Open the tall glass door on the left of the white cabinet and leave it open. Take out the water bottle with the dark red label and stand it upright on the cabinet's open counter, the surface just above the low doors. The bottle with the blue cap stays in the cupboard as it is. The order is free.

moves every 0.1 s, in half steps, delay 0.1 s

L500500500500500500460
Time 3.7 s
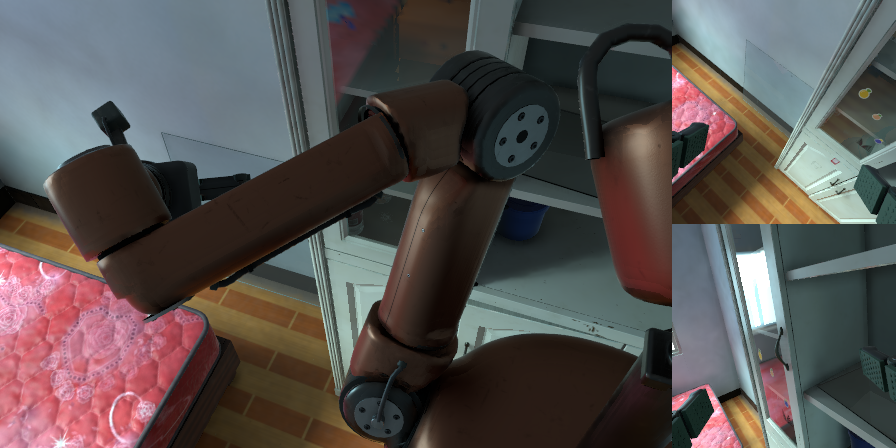C551 R607661376441507581580489559138e696727313 L441635375492573568599501511138e529598362

L502500500493494505460
L506500501483486511460
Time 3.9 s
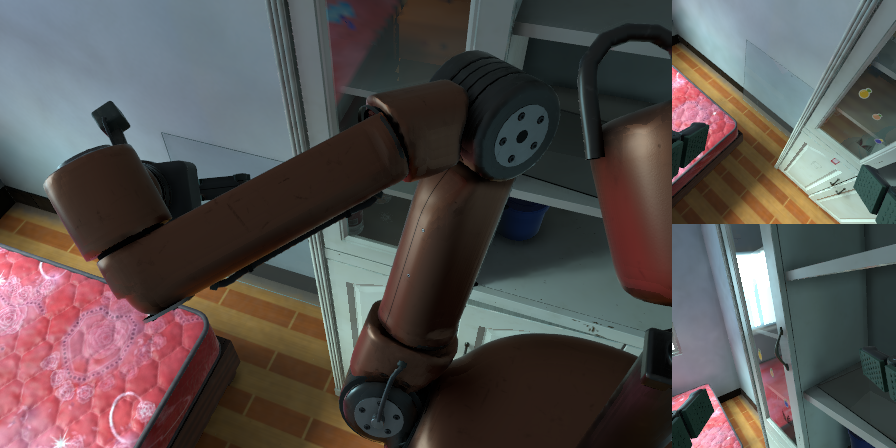C551 R607661376441507581580489559138e696727313 L441635375492573567599501511133e529598362

L514502503468472522460
L523502505454458531460
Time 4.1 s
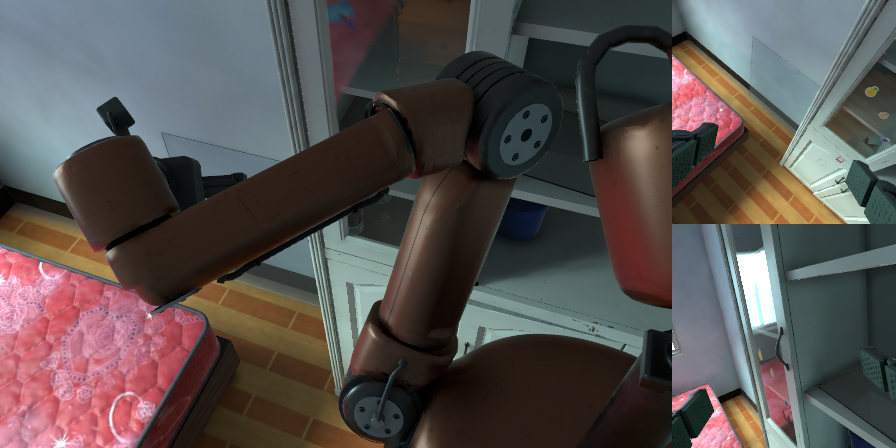C551 R607661376441507581580489559138e696727313 L441635375485577562598506516117e533602367

L531502507442448538460
L533502507436440545460
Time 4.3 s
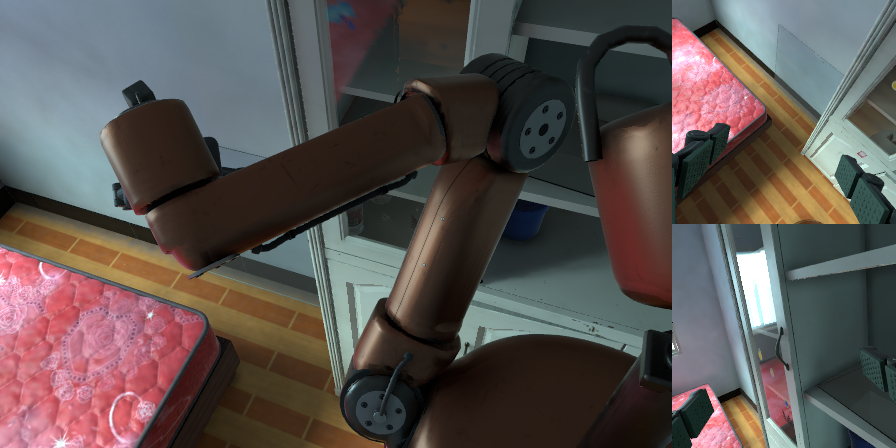C551 R607661376441507581580489559138e696727313 L444635376470583547594519528099e541611377

L534502506434438549460
L532504505435438551460
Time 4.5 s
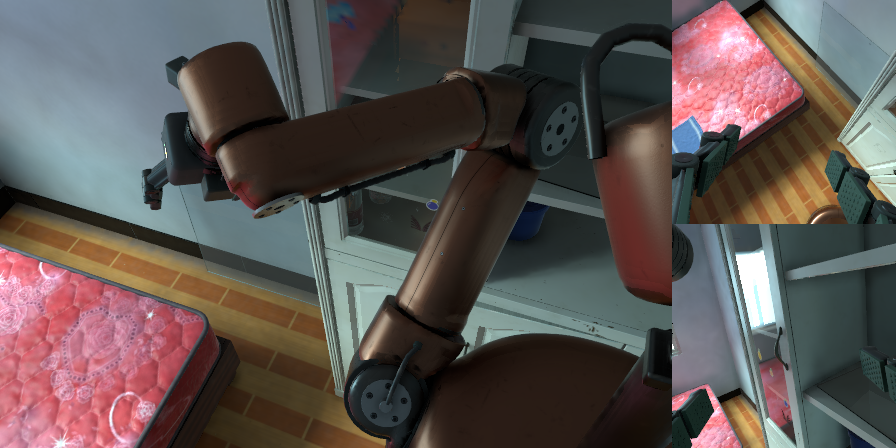C551 R607661376441507581580489559138e696727313 L446636376452584526585537538080e548626389

L532504503435438551466
L534504506435438551500e510724609
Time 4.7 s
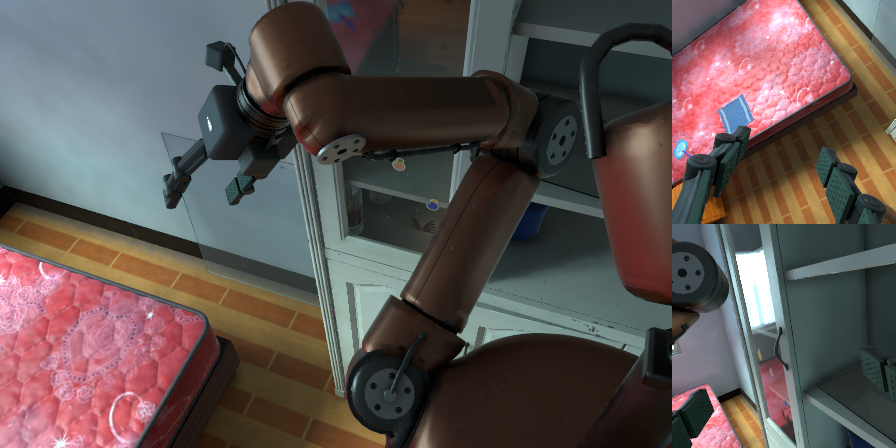C551 R607661376441507581580489559138e696727313 L449636376438579502571555543062e552642399

L536504506437438551500e491730594
L538504506437438553500e468730579
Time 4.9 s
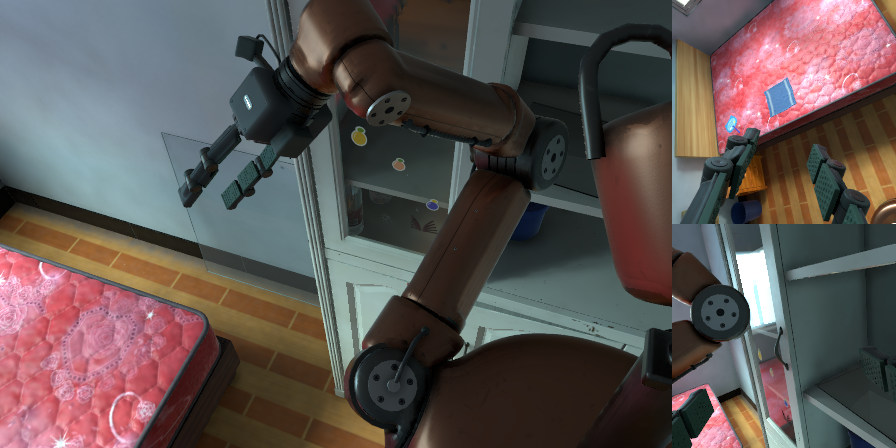C551 R607661376441507581580489559138e696727313 L452636377430567478555572543046e553660407

L538504506438438556500
L539504507438438556500
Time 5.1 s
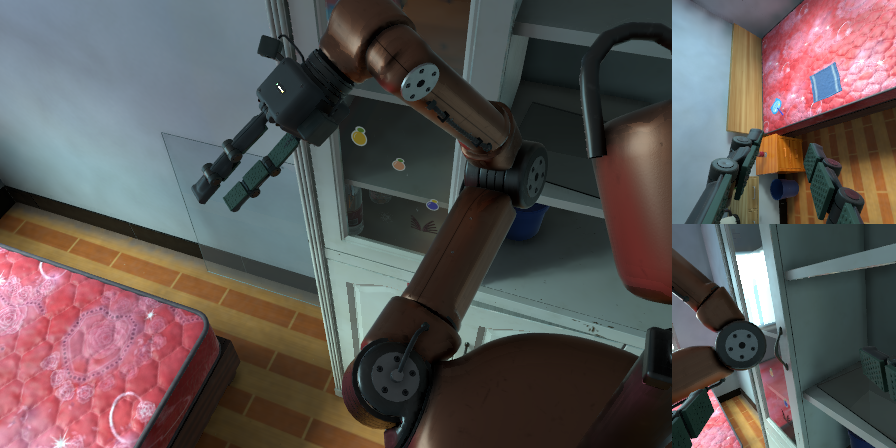C551 R607661376441507581580489559138e696727313 L455636377426551455536585537046e550679412

L539504507440438558500
L541504509440438558500
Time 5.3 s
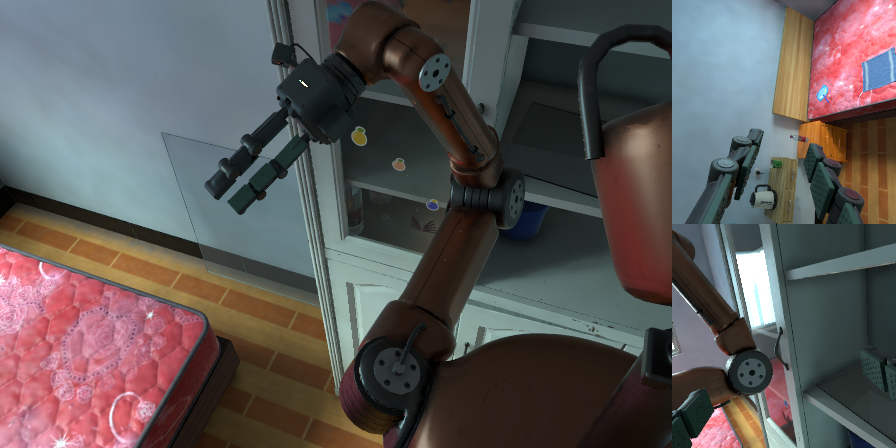C551 R607661376441507581580489559138e696727313 L458637378429530436516595527047e544696415

L541504511440440558500
L542504512442440559500
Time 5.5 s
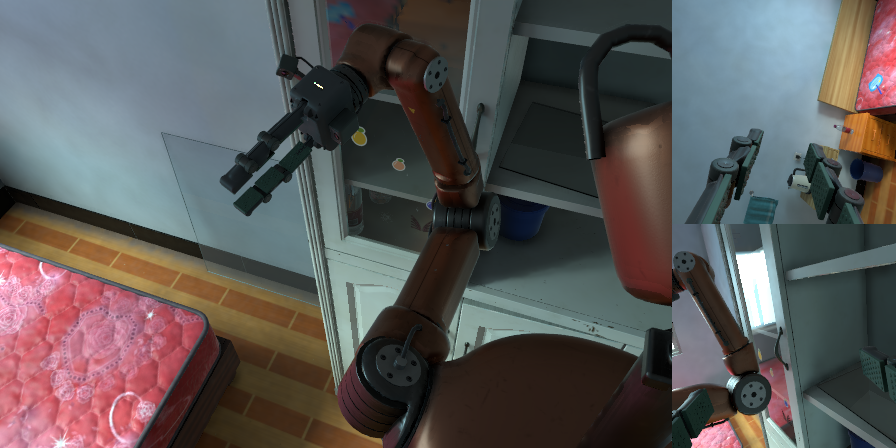C551 R607661376441507581580489559138e696727313 L462637379438507422497599512047e536713416

L544506512441440561500
L546506514443438563500e343670452
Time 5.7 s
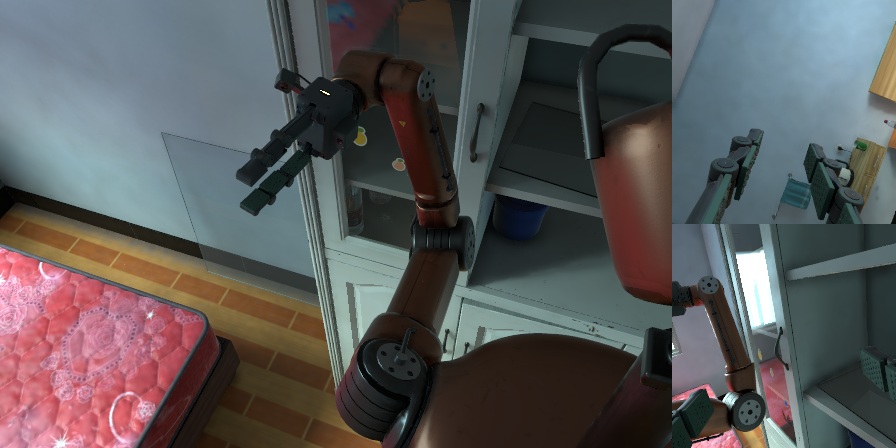C551 R607661376441507580580489559138e696727313 L465637380452485414480598494047e527727414

L547508517443438563500e329654439
L547508519445440563500e322636425
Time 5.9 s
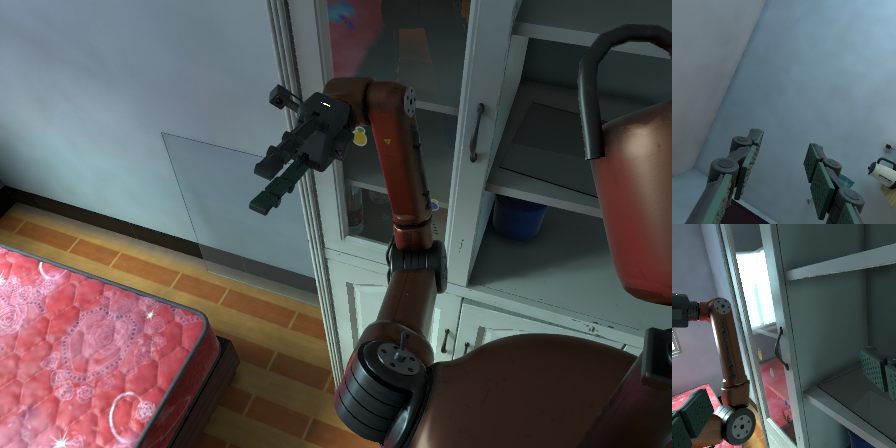C551 R607661376441507580580489559138e696727313 L469638381471464411466591474047e514741409

L549512521447440564500
L550512522446440566500
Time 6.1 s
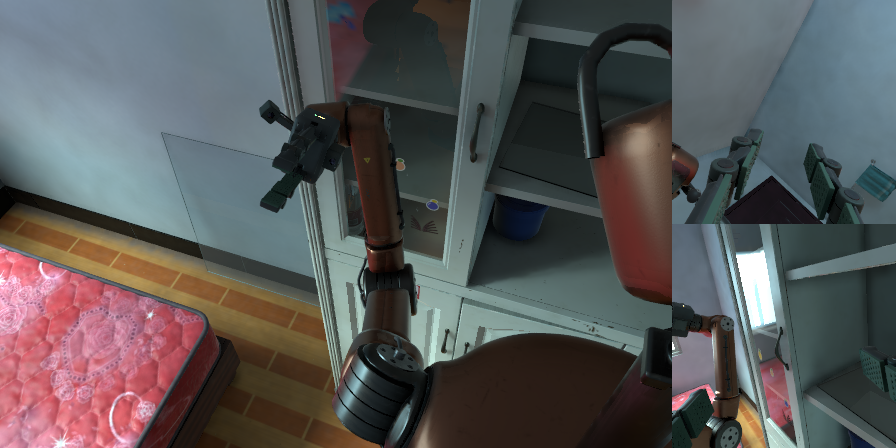C551 R607661376441507580580489559138e696727313 L472639383493448415457579455047e500751403

L552514524448440566500
L553514526448440566500
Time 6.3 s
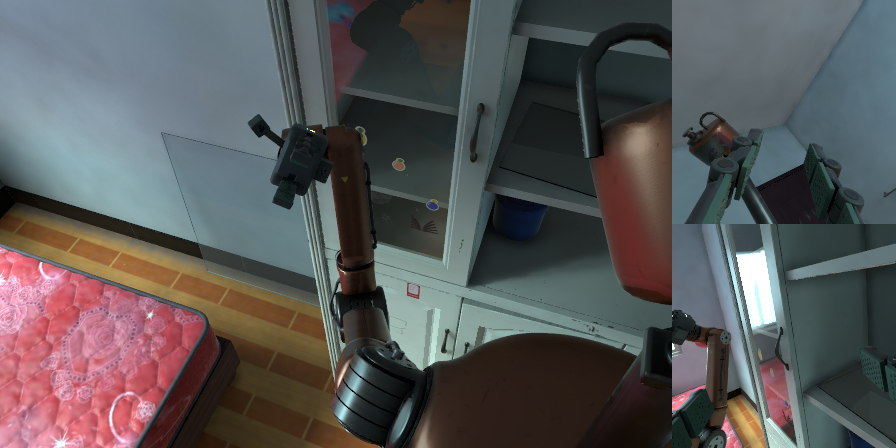C551 R607661376441507580580489559138e696727313 L477640385517437424453562437047e485758395

L553518528450440567500
L554520533450440569500
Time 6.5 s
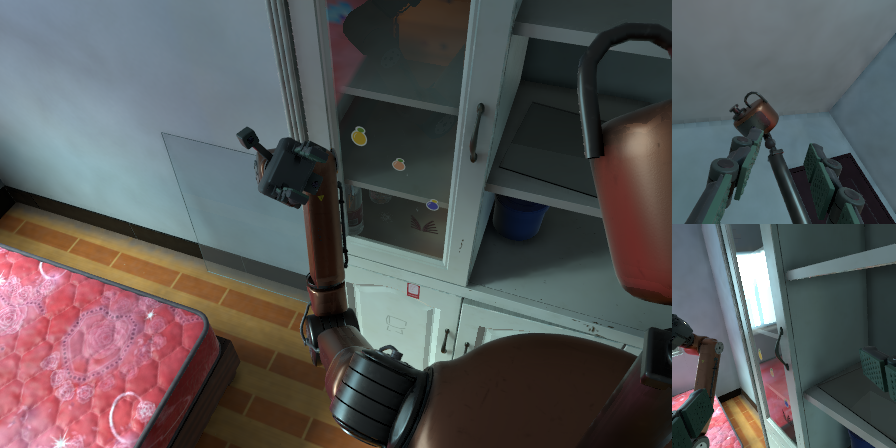C551 R607661376441507580580489559138e696727313 L481641387540432438455544422047e471761385

L556522535451440571500
L557524538451440571500
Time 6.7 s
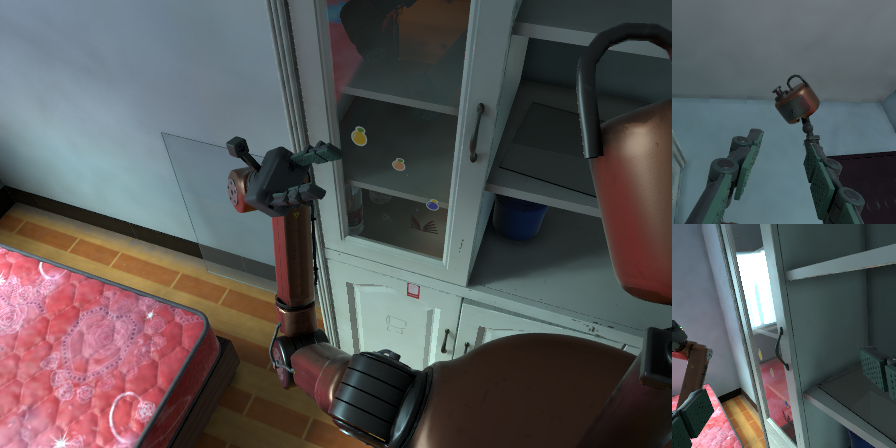C551 R607661376441507580580489559138e696727313 L485643390562435456462525411047e456761375

L559526540453440571500
L558530542455442572500
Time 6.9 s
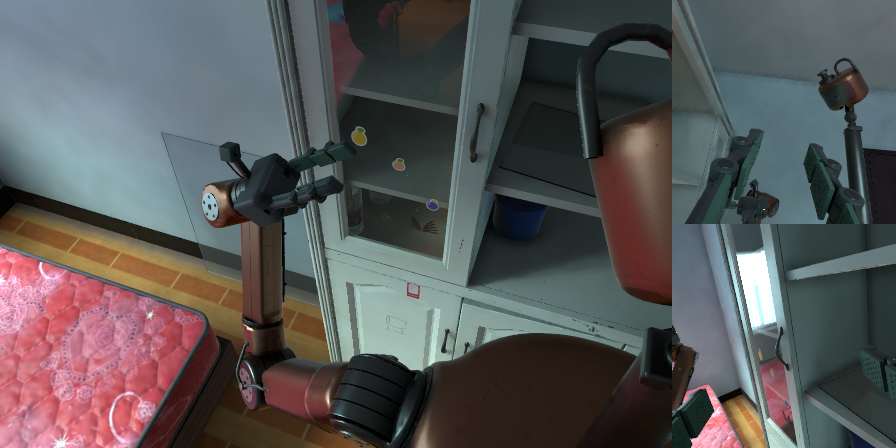C551 R607661376441507580580489559138e696727313 L489645393579444476475506403047e441757364

L562534545457442574500
L565538549457442574500
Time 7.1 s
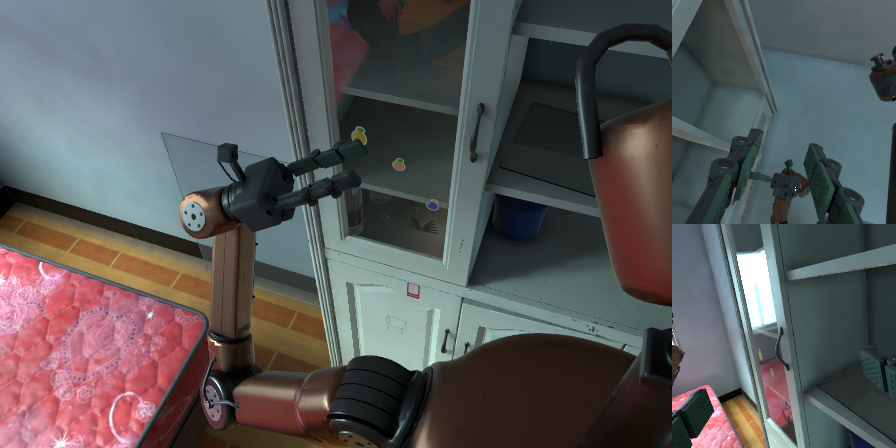C551 R607661376441507580580489559138e696727313 L494647396591459495490490401046e428749354

L570542555458442577500
L573546559460444577500
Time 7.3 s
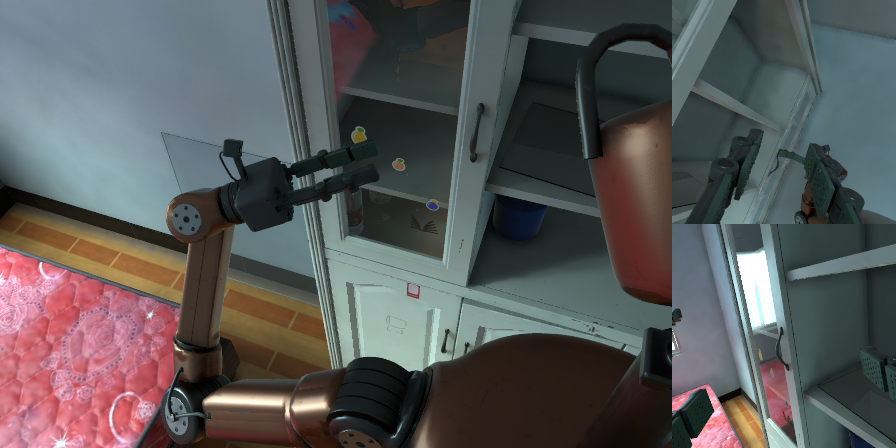C551 R607661376441507580580489559138e696727313 L499650400597480514510478403047e417736345

L579550567462446578500
L588556575464446578500
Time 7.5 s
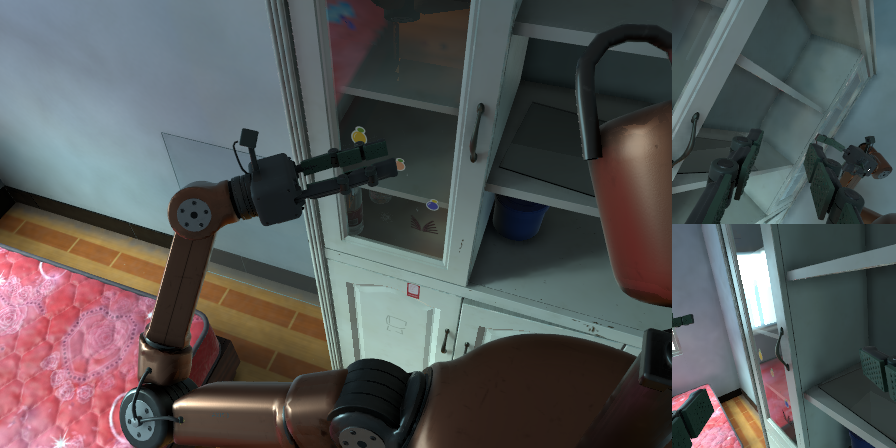C551 R607661376441507580580489559138e696727313 L505654405596503529529472408047e408719340

L594562583466448576500
L599564586471450573500
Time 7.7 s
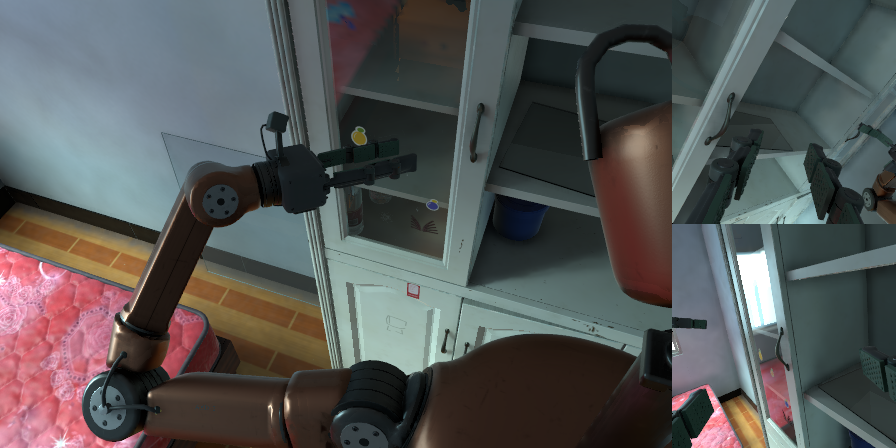C551 R607661376441507581580489559138e696727313 L512659411587526541548472417046e404698341

L603566587474454568500
L603564587480456563500
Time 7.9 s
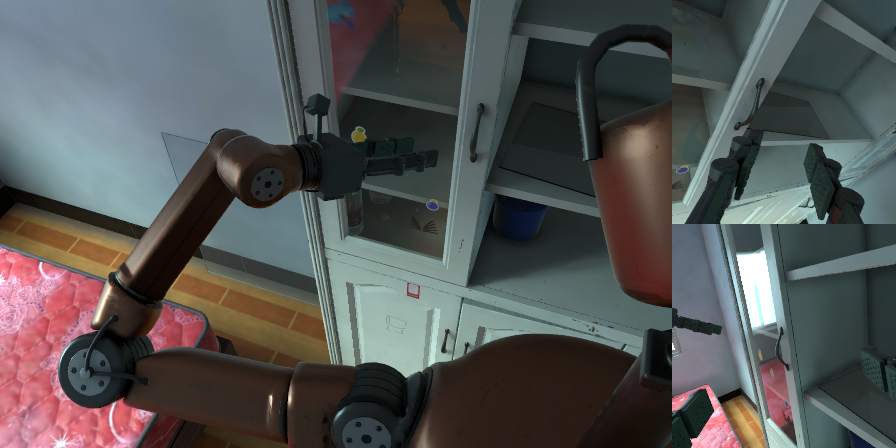C551 R607661376441507581580489559138e696727313 L520664418574546548563477426046e407678348

L598562584485456556500
L592556576489458549500
